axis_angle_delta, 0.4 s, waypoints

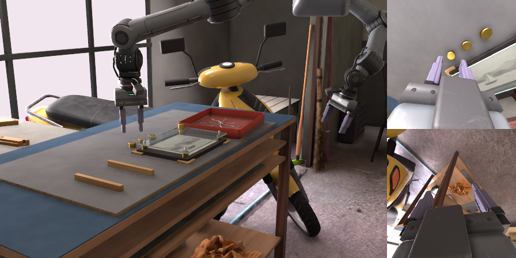R -67 -121 832, 30 0 -95, -73 65 -23, 94. L 486 562 932, 0 0 -100, -82 -58 0, 41. Base. Camera -167 1670 1260, 36 -90 -25, -93 -37 0

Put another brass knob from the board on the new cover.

right position: 0.0 0.0 0.0
left position: 0.0 0.1 -3.0; rotation: 0.01 0.00 1.00 29.9
base: 0.0 0.0 0.0
